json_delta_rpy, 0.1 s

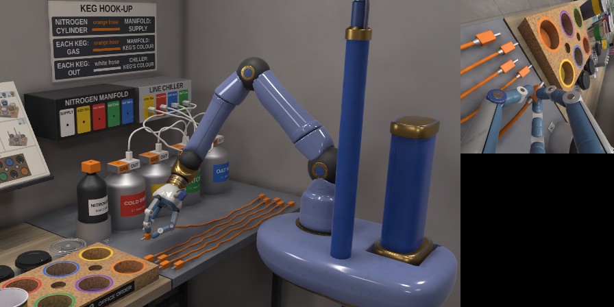R 473 271 71, 0 73 -69, 86 35 36, 9, tips 0 -15 145, 6 3 142, -13 8 146. Base. Camera -568 1346 702, 56 -79 -26, -81 -58 2

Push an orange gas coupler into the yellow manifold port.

{"arm": {"position": {"x": -0.1, "y": -1.8, "z": 18.6}, "rotation": {"roll": -1.0, "pitch": 0.4, "yaw": -1.8}, "grip": 0.00}}
